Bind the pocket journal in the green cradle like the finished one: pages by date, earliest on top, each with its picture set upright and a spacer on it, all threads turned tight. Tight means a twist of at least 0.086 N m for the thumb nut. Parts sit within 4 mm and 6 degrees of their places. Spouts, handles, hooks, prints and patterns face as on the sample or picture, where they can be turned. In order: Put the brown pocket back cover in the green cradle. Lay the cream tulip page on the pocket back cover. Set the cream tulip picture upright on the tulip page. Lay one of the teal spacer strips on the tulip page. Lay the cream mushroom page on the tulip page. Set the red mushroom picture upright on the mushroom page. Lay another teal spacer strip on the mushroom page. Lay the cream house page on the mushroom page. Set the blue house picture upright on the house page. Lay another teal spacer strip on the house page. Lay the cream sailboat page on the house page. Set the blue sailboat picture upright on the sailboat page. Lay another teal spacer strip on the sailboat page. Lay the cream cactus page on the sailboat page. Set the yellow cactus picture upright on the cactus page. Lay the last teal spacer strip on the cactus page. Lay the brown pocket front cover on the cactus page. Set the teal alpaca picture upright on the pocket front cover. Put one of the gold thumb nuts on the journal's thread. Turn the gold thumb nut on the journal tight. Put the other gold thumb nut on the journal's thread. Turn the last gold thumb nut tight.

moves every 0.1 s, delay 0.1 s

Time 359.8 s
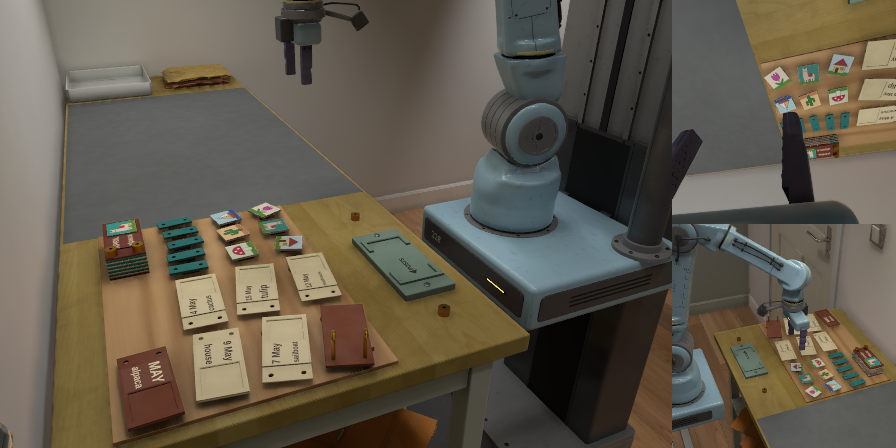C527 R486556486501600500539500408072e561473484

hold
R500502500
R500508500e500508500
R500516500e500517500
R500522500e500522500
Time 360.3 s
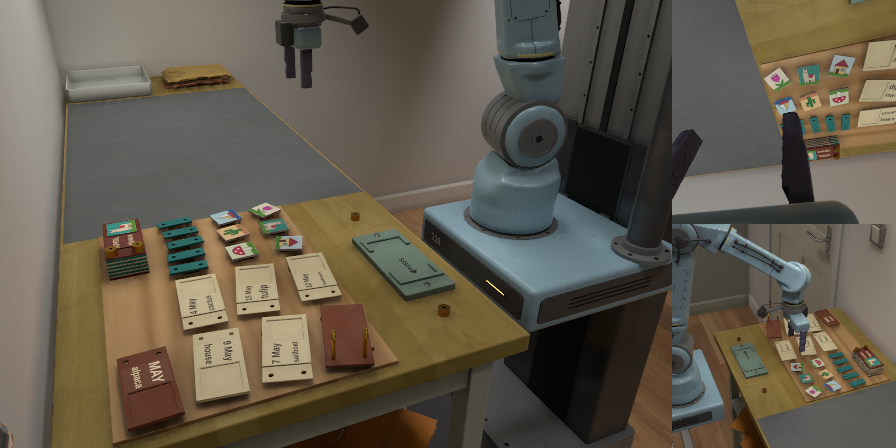C527 R486558486501600500539500408072e561474484

R500525500e498522500
R500525500e498521500
R500522500e499521500
R500521500e500521500
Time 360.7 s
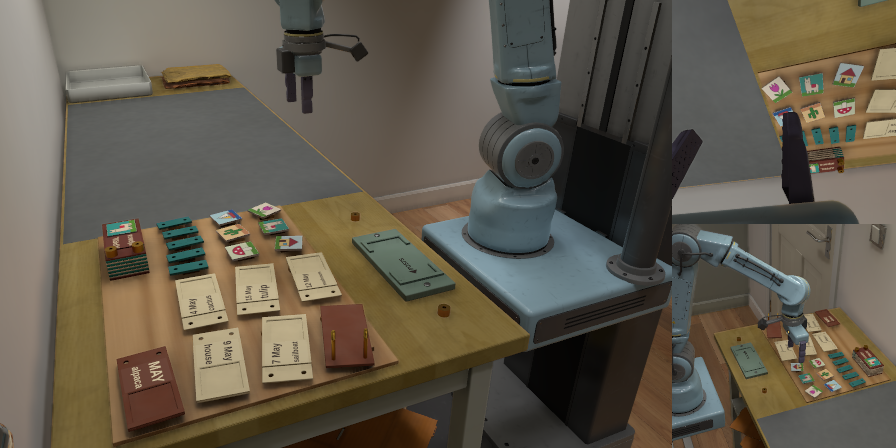C527 R486570486501600500539500408072e560485484

R500521500e500521500
R500520500e500520500
R500519500e501520500
R500519500e501521500
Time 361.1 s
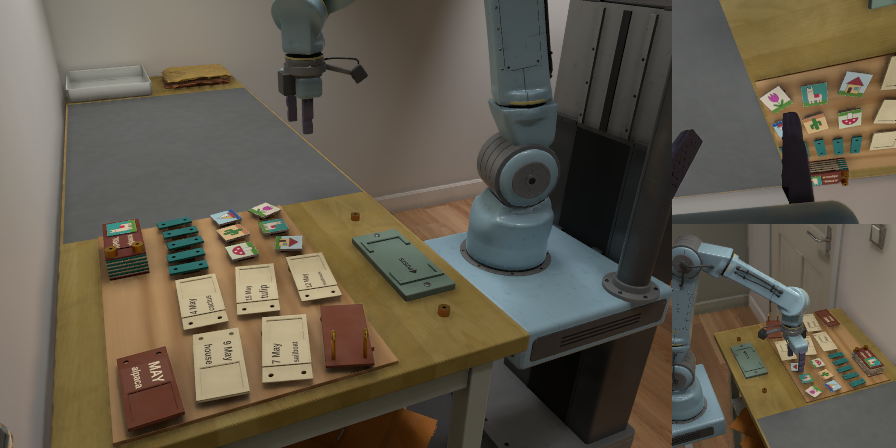C527 R486578486501600500539500408072e560492484

R500516500e503521500
R500508500e503514500
R500502500
hold
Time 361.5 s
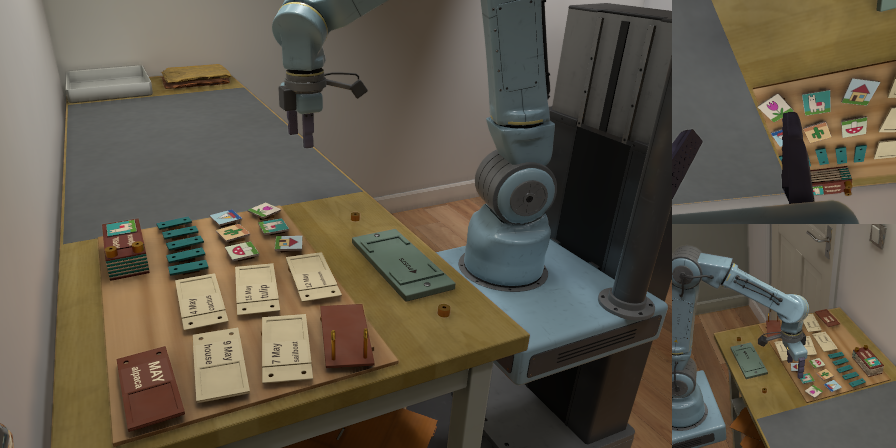C527 R486583486501600500539500408072e561500484

hold
hold
R500500500500500500492
R500499500
R500497498500501501500
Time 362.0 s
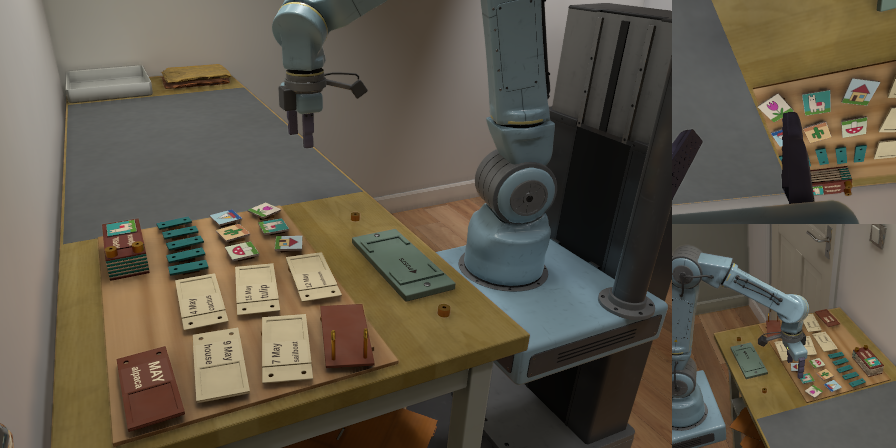C527 R486583486501600500539500408066e561500484

R501498489500506501500
R502499478500512500500
R502499464500520500500
R503499452500527500500
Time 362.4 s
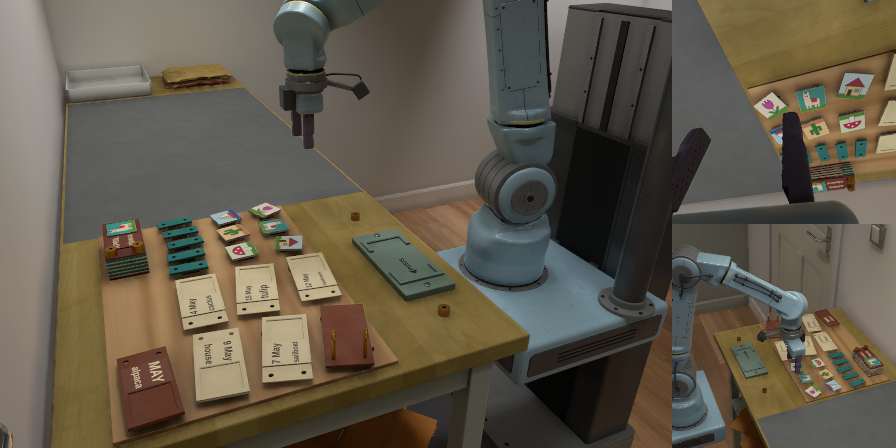C527 R486582481500600500530500405064e562500484

R504500444499530500500
R504501442499531500500
R505500442499533500500
R505501443500533499500
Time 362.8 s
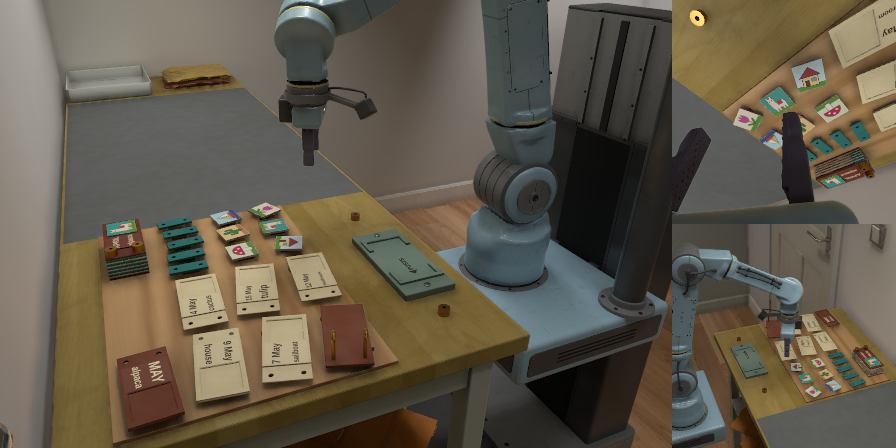C527 R488582459500600500488500401064e562500480

R504502443500532499500
R504506442499532500500
R504511443499532500500
R504521442499533500500
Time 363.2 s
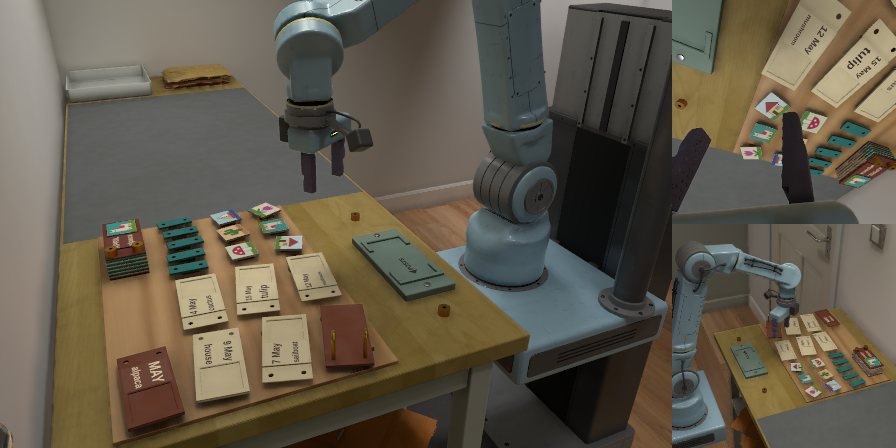C527 R491584431500600500438500422064e554503470

R503530442500532500500
R504537442500533500500
R504540442499533500500
R504536449499529500500
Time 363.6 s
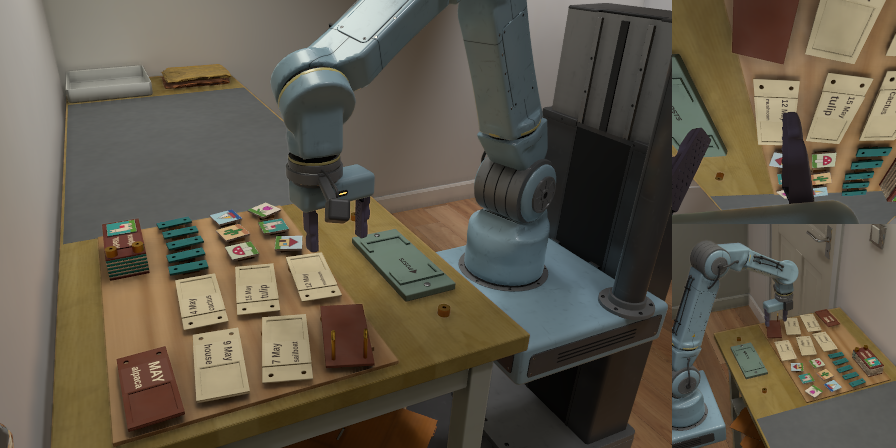C527 R493595409500600501411501454064e547508458

R503528459499523500500
R501519472499516501500
R500511485499509501500
R499505494500504500500
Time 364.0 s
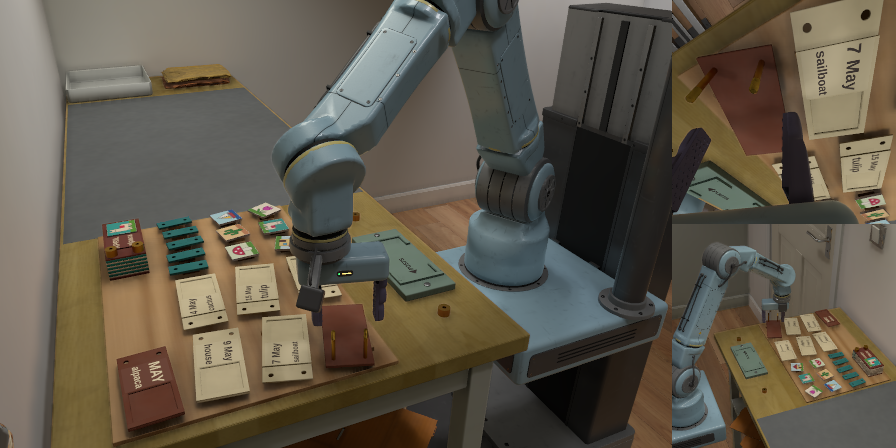C527 R495608390500600500401500490064e542516442

R499502497500502500500
hold
hold
hold
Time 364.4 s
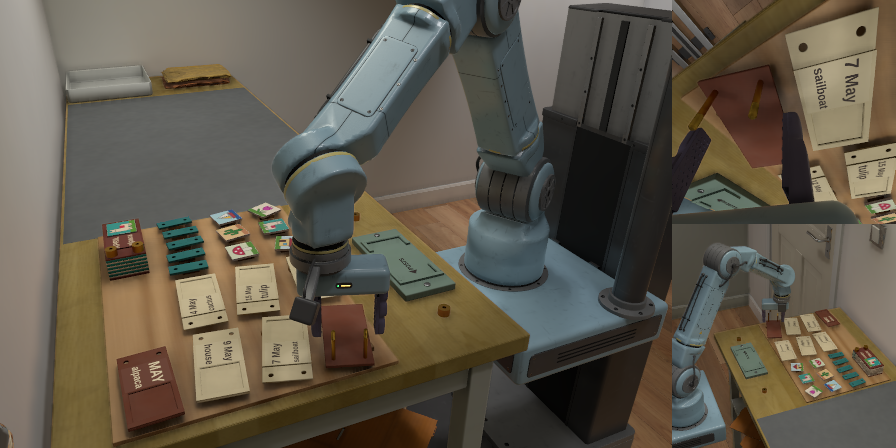C527 R494609388500600500400500492064e542516441

R500505501
R501510501500499500500
R501512501
R500511501
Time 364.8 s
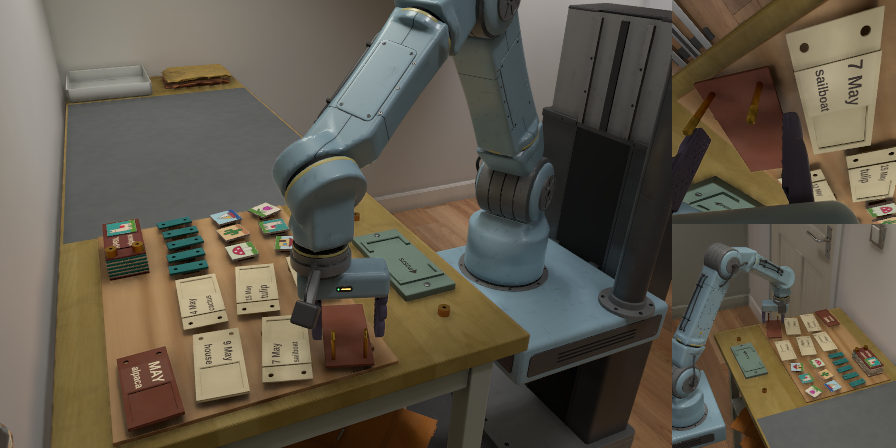C527 R495612389500600500400500492064e542517440

R500508500
R500505500500500500491
hold
hold
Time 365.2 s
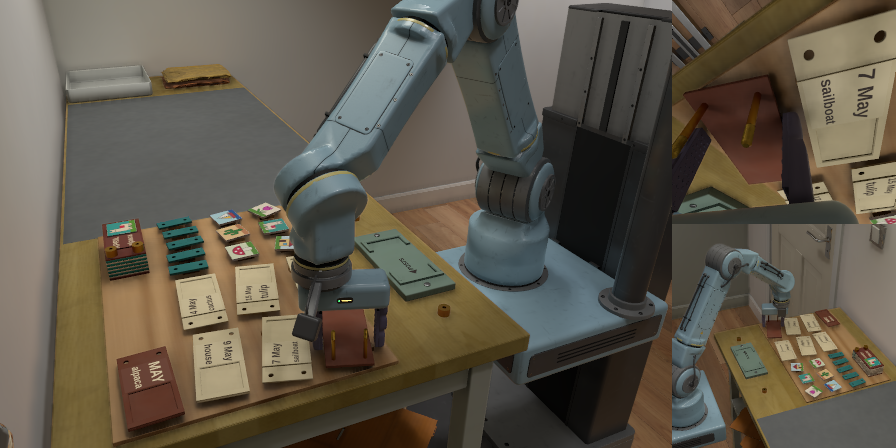C527 R495614389500600500400500492061e541518439

hold
R500499500
R500494500500500500496
R501488502
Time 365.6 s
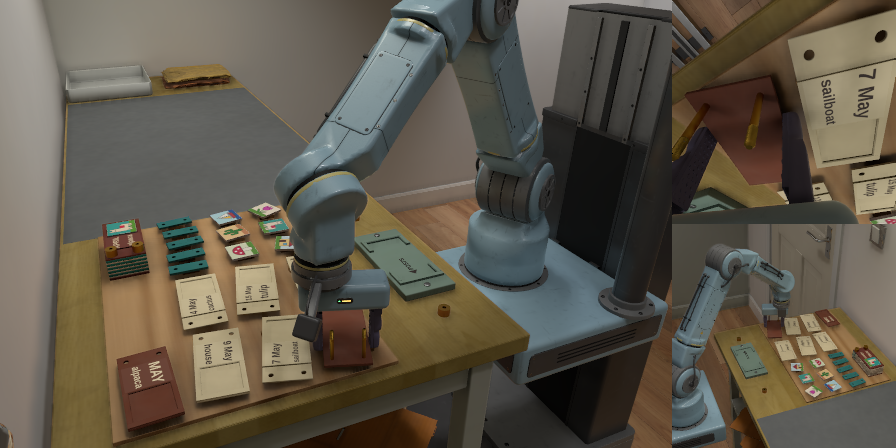C527 R495614389500600500400500492057e541518439

R505481508500498500500
R509478516500497500500
R516485528500495500500
R523495540500492499500
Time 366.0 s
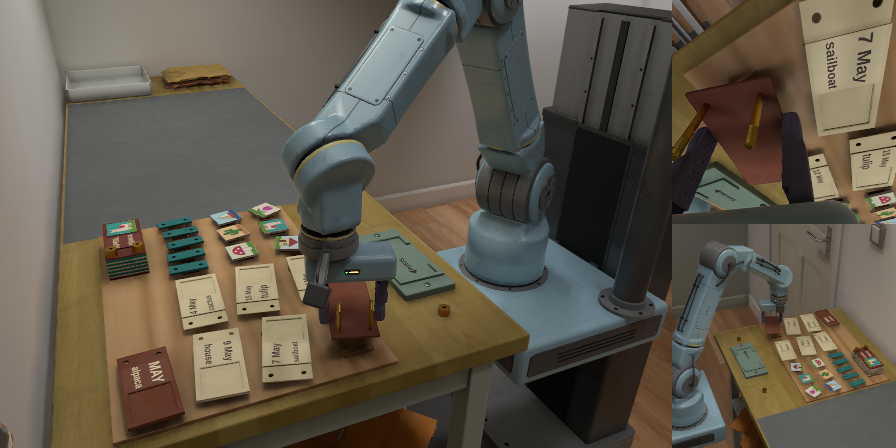C527 R497606394499600500401499488057e545514444

R528499548500490499500
R530500551501490500500
R530504551501490500500
R529507550501490500500
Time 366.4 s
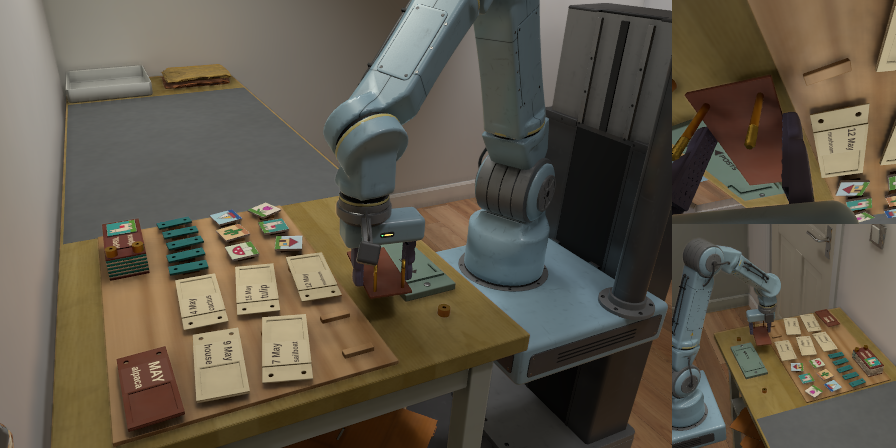C527 R511606417500600500404500472057e557504462

R525509543500492499500
R519510533500494499500
R512508521501496500500
R507504512501497500500
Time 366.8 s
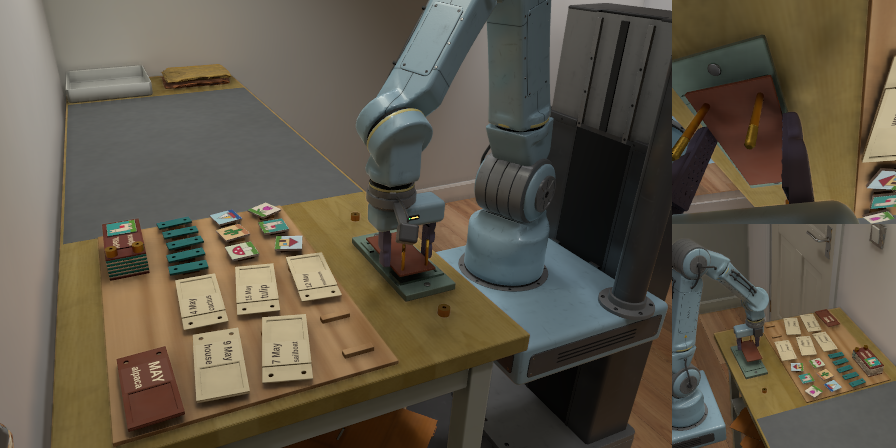C527 R519610432500600500407500463057e562501470

R503502505
R501501503
hold
R500500500
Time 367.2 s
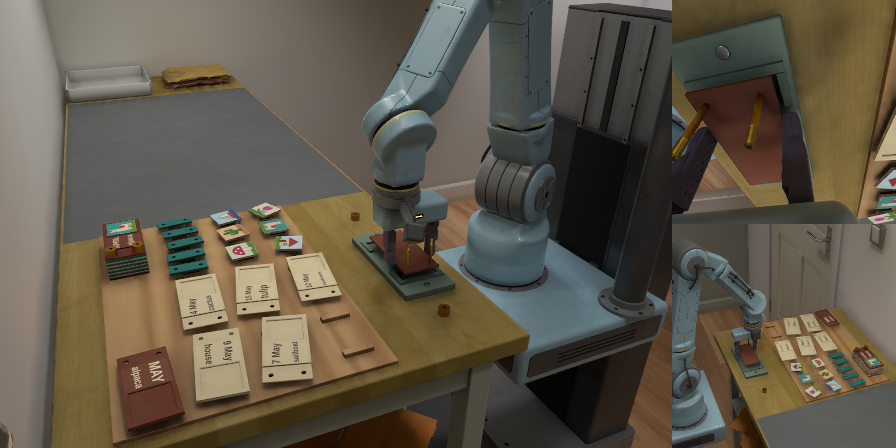C527 R520611434500600500408500461057e563501471

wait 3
R500501500
R500502502
R500503503
R499503503
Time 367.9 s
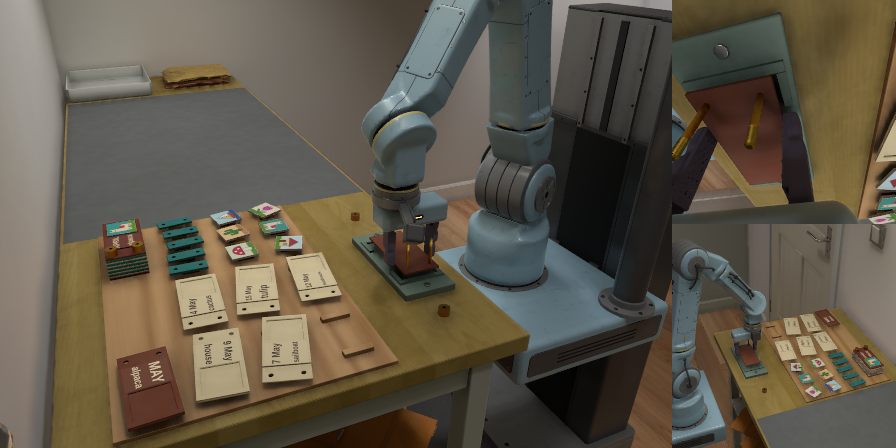C527 R520612434500600500408500461057e563501471

R499503502
R499503503500499500500
R500503503
R500503501
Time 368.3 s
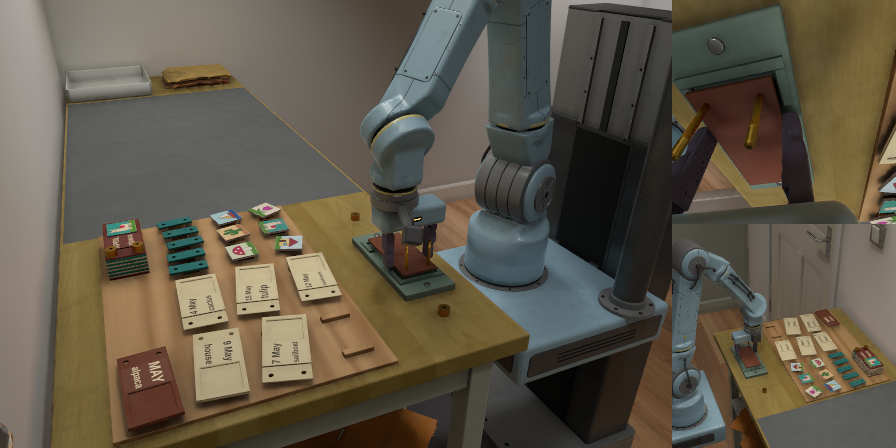C527 R520613436500600500408500461057e562501471

R500504500
R500504500
R500504500
R500499500
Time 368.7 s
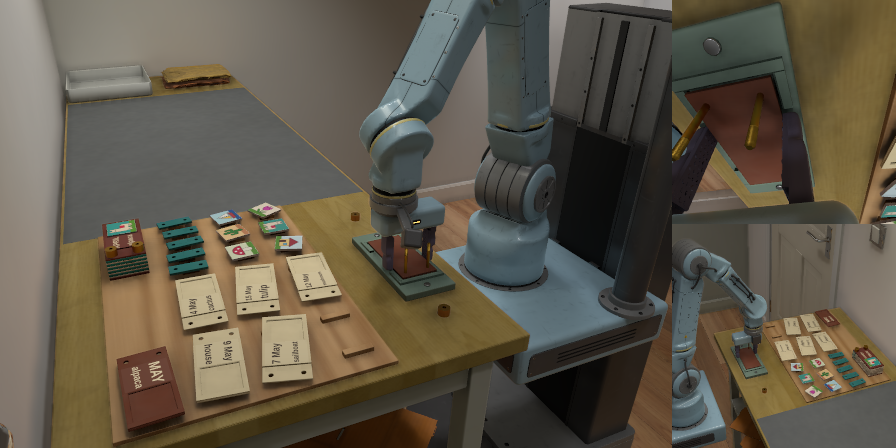C527 R520614435501600500408501461057e561501470

hold
hold
hold
hold
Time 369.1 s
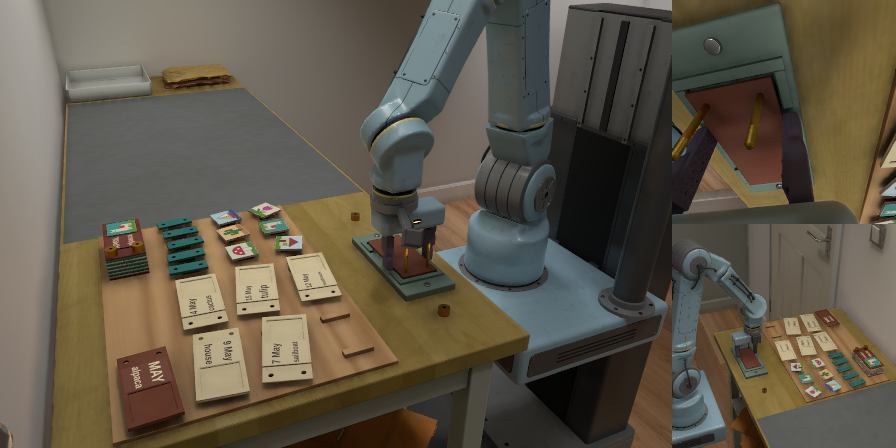C527 R520614435500600500408500461057e562501470

R500500500
R500498500
R500494500
R501493499
R502494496
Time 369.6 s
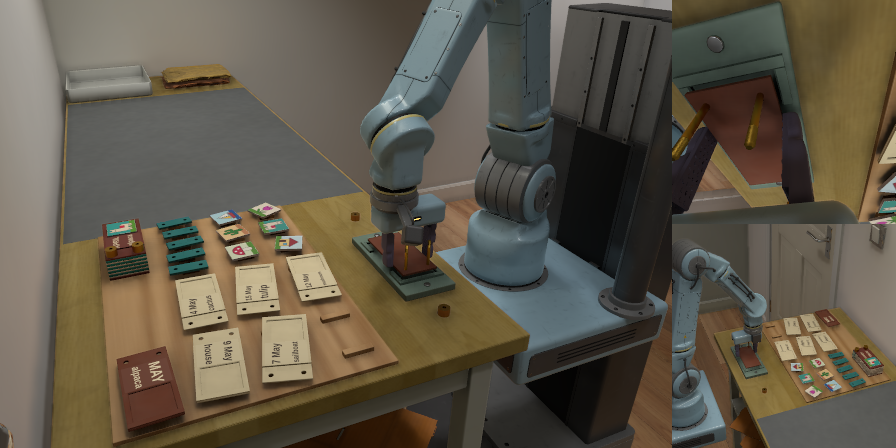C527 R520612435500600500408500461057e563501471

R502496494
hold
hold
hold
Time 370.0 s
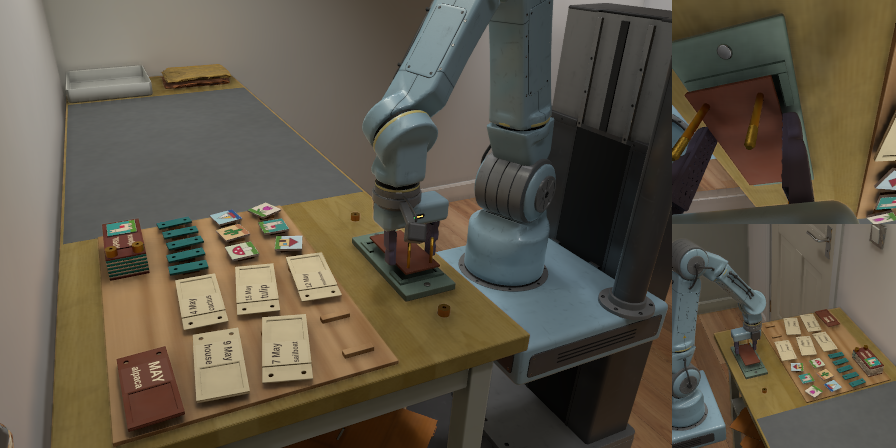C527 R520611434500600500408500461057e563501471

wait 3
R500502502
R499503503
R498503502
R499503502
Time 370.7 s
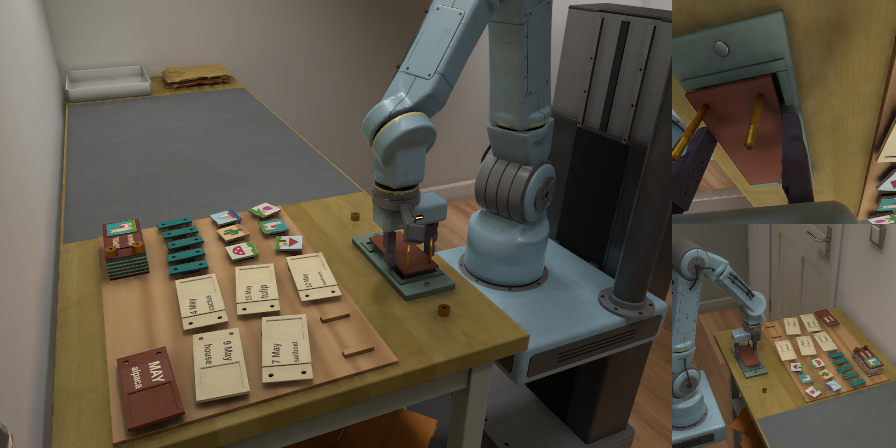C527 R520612435500600500408500461057e563501471

R499503503
R499503502
R499503501
R500503500
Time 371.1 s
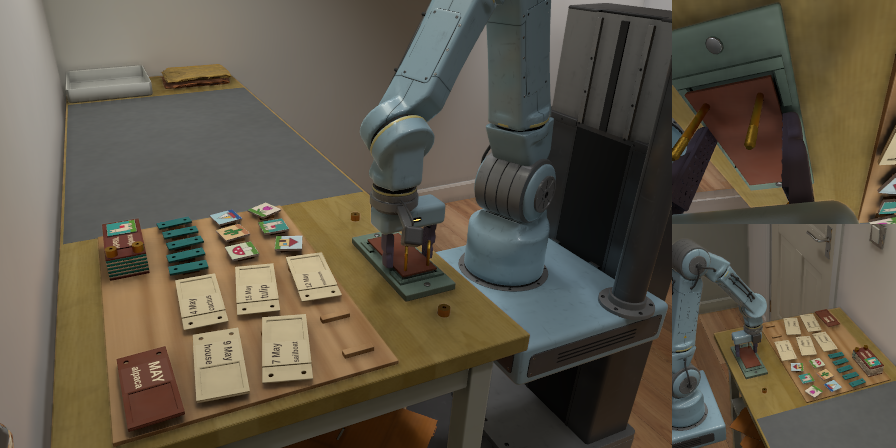C527 R519613435500600500408500460057e562501471

R500504500
R500504500
R500504500
R500503500
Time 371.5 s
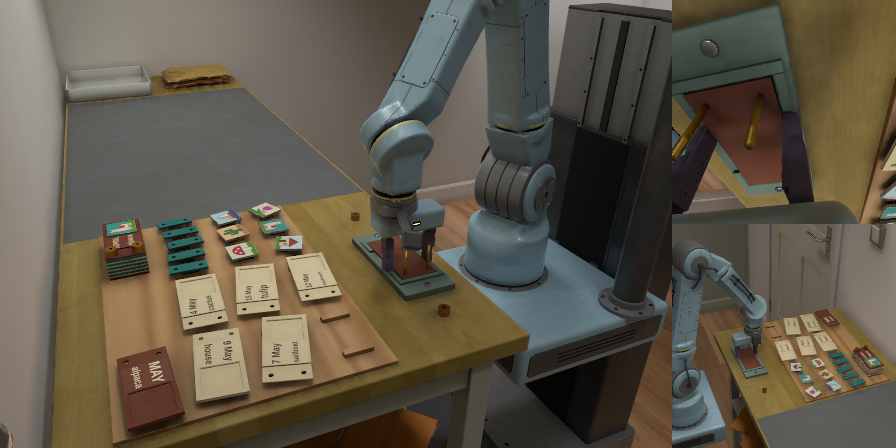C527 R519615435500600500408500461057e561502470

R500500500
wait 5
R500500500500500500510
R500500500500500500507
hold
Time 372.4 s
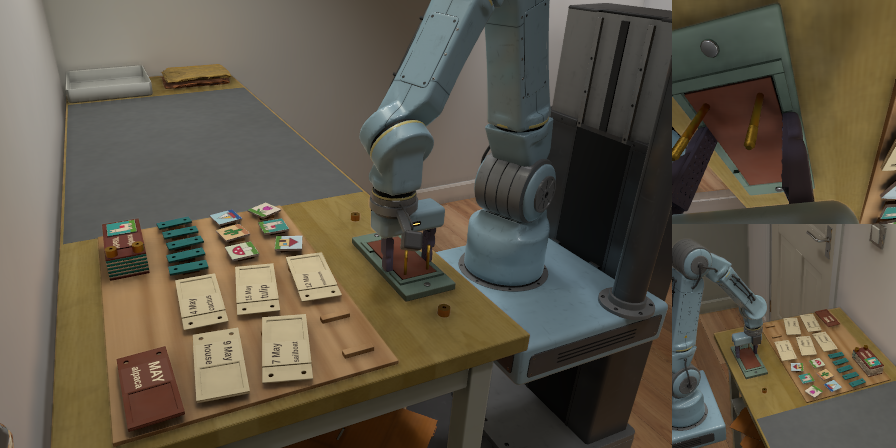C527 R519615435500600500408500461060e561502470

hold
R500498500
R499491500
R495482498
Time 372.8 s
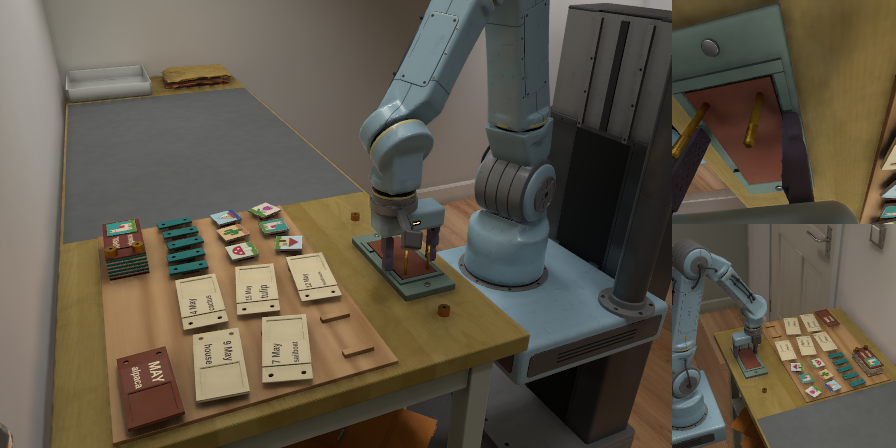C527 R519613435500600500408500461064e562501471

R486470495499502500500
R474465489499504500500
R459474483500505500500
R447488478501506500500
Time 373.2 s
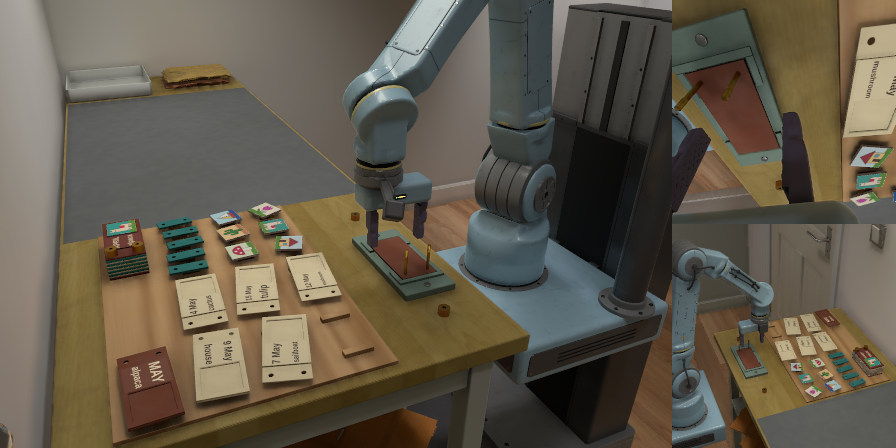C527 R509600431500600499406500465064e561501471

R440497476501507500500
R440502476500507501500
R439509475499507501500
R441515476499506500500
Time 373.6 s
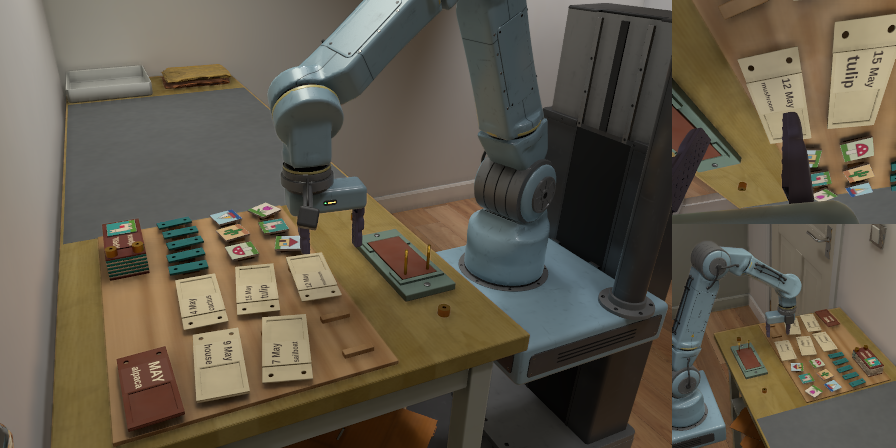C527 R483601420500600500403500475064e543509458

R449520479500505500500
R460519483500505501500
R474514489
R486509494
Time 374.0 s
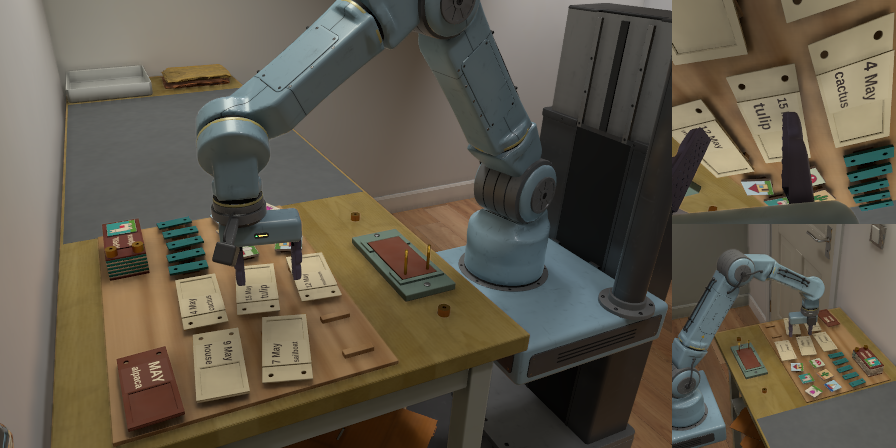C527 R466608413500600500402500481064e531518450

R494504497500501500500
R497502498
hold
hold
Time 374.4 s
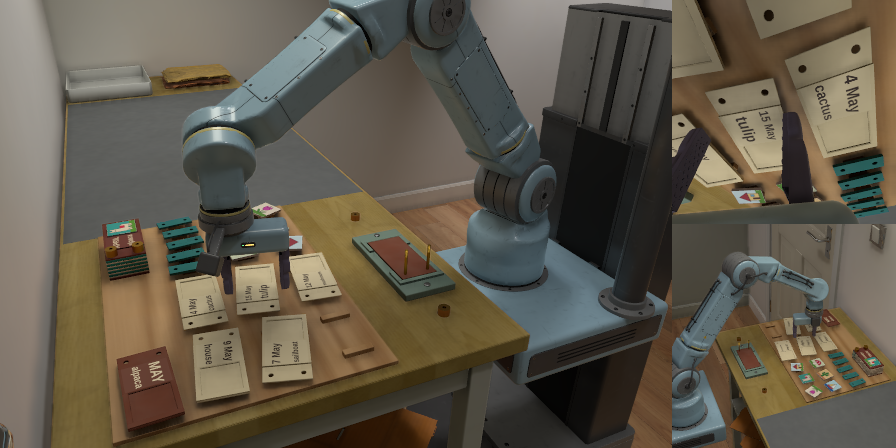C527 R464609412500600500402500482064e527521448

R500500500
hold
R500501500
R501505500
R501509500
R500510500
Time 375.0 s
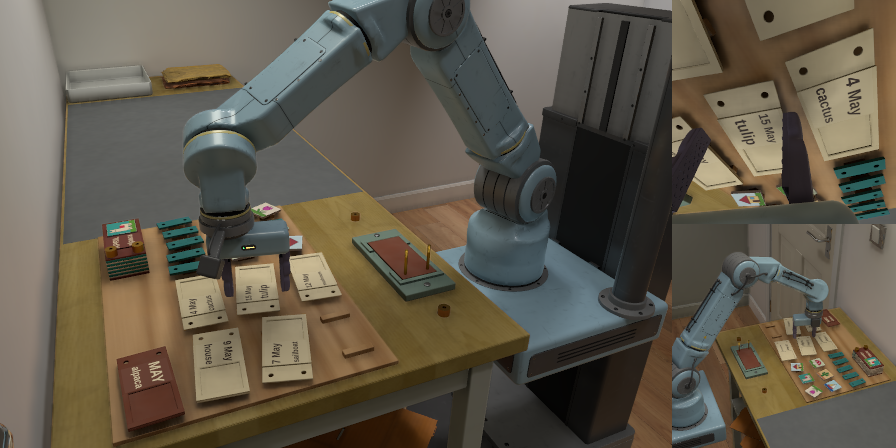C527 R464611412500600500402500482064e527521448

R500509500
R500506500
R500504500500500501490
hold
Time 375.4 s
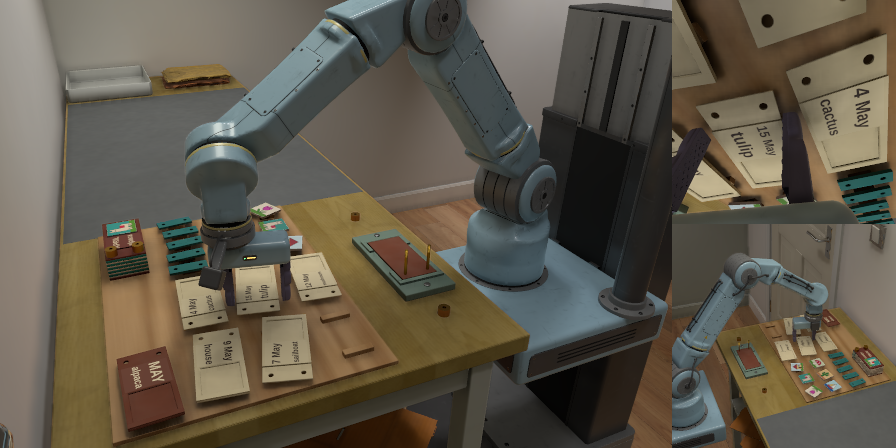C527 R464614412500600500402500482061e526522447

hold
hold
R500498500
R501491500500500500495
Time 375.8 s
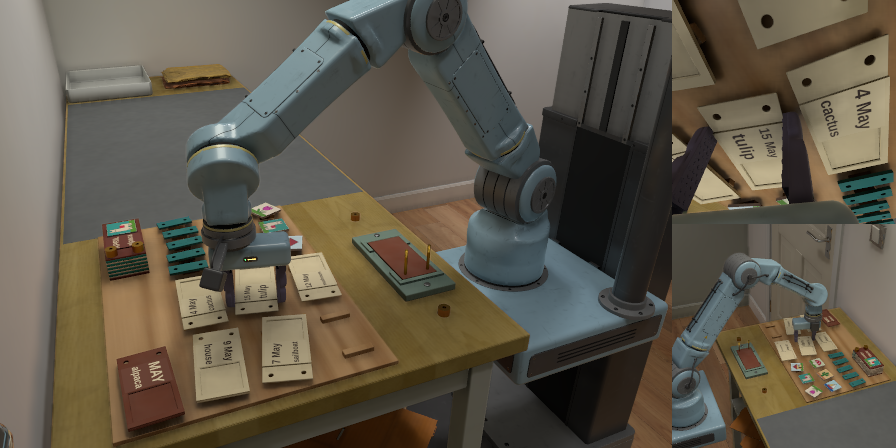C527 R464614412500600500402500482058e526522447

R504481502500499500500
R513469506500498500500
R526465510500497499500
R542473516500496500500
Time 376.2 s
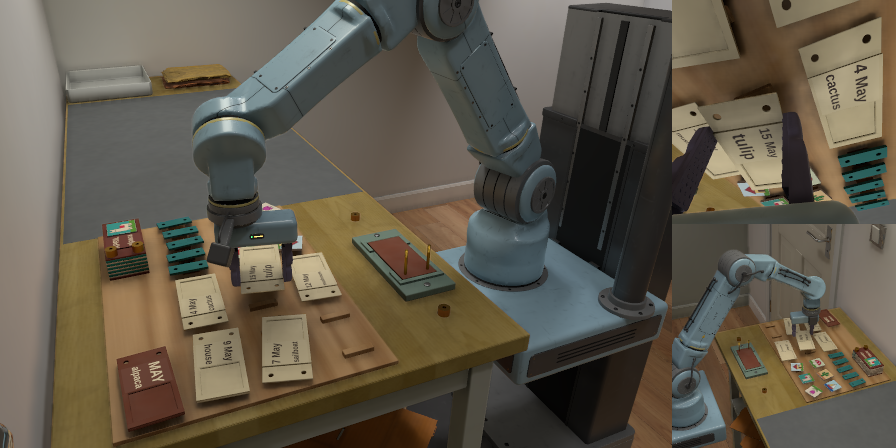C527 R470603414500600500402500480057e534516451

R553486521500494500500
R559494524500493499500
R560499524500493499500
R562502524501493499500
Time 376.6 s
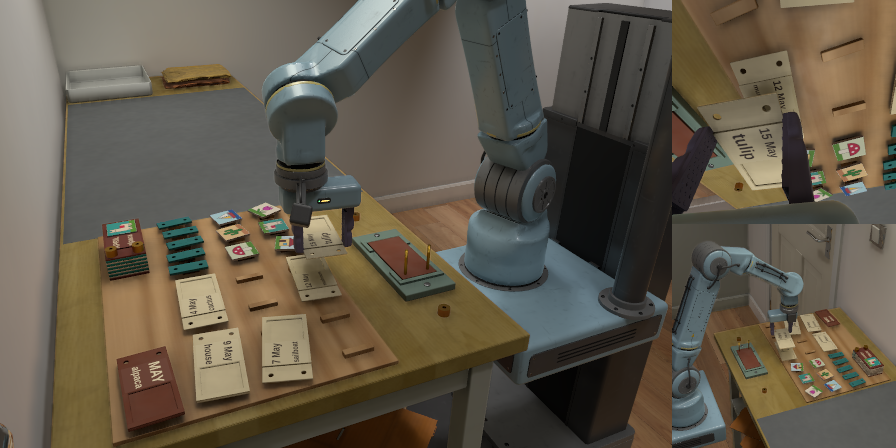C527 R490599423500600499404499471057e548507460

R559502524501494500500
R550503520500495500500
R540503516500495499500
R526502510
